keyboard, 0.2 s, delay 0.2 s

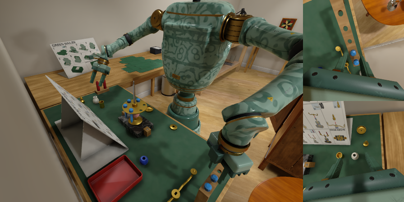R -338 412 832, -32 81 -50, -85 0 53, 68. L 210 415 252, 0 100 1, 24 1 -97, 38. Base. Camera 546, 1 54 84, 100 -3 0

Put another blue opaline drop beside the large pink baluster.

L> f4 x38
